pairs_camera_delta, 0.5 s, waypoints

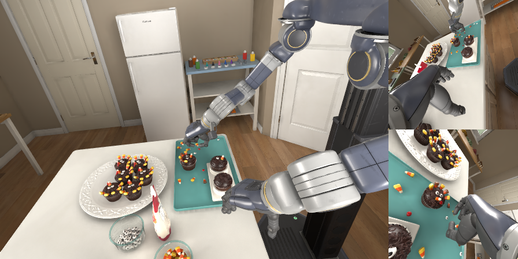R 13 72 889, 14 69 71, -98 -1 20, 9, tips 18 29 106, 18 64 108, 6 43 74, -10 40 66, -22 39 59. L 133 198 478, 10 85 52, 61 36 -70, 83, tips 15 2 124, 21 -96 125, 4 -96 126, -13 -96 121, -27 -95 107. Base. Camera 575, -10 -85 -52

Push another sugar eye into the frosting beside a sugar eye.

R: position x=-9 y=+32 z=+40 rotation rx=+4.6 ry=+14.3 rz=+8.0 grip=+1 thumb thumb_x=+0 thumb_y=+0 thumb_z=+0 index index_x=+0 index_y=+0 index_z=+0 middle middle_x=+0 middle_y=+0 middle_z=+0 ring ring_x=+0 ring_y=+0 ring_z=+0 little little_x=+0 little_y=+0 little_z=+0 | L: position x=+0 y=+0 z=+0 thumb thumb_x=+0 thumb_y=-1 thumb_z=+0 index index_x=+0 index_y=-1 index_z=+0 little little_x=+0 little_y=-2 little_z=+0 | base forward=+0 left=+0 turn_left=+0.0
